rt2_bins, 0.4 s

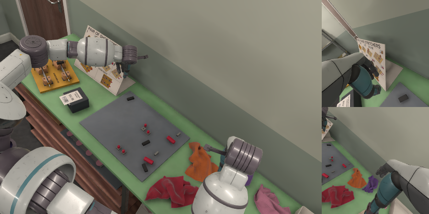R 465 -672 458, 0 0 -100, 100 0 0, 119, tips 21 -14 152, 30 130 154, 6 130 155. L 901 47 213, 0 0 -100, -55 -83 0, 28, tips 22 -34 153, 33 -82 154, 9 -82 154. Base. Camera -152 -605 1303, 64 23 -74, 46 -88 13

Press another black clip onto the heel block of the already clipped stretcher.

0 128 128 128 128 128 128 0 128 128 128 128 128 128 128 128 128 135 92 70 128 129 126 195 128 128 128 128 128 128 128 128 128 128 128 128
